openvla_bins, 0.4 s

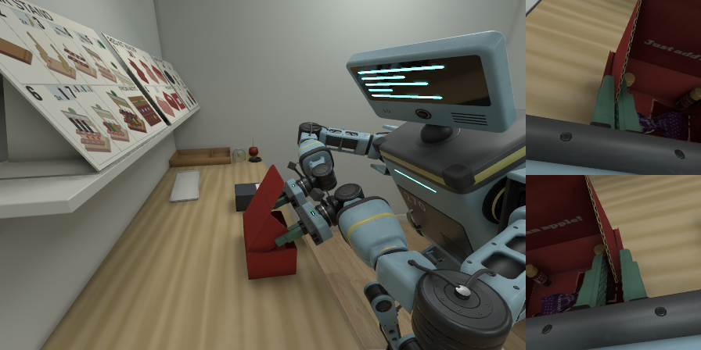R 15 103 767, -89 46 4, -13 -34 93, 16. L 43 167 601, -88 48 1, -19 -37 91, 1. Base. Camera 478, -1 -93 -35

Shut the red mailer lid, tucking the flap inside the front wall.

149 124 130 133 141 98 38 128 128 128 128 128 128 8 128 128 128
